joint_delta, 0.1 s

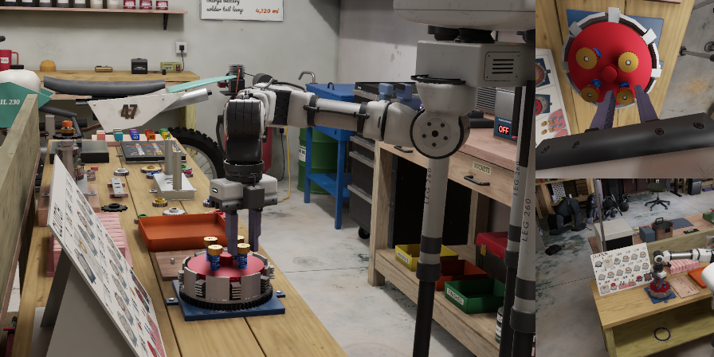R joints 49 94 -86 111 96 -92 -34, 700 57 108, -1 0 -100, -99 -11 0, 31. Torso joints 664. Base. Camera 1221 1221 511, -43 -88 -22, -90 43 2

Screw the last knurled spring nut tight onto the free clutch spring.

R500490504501491494201500 T502 B500500500
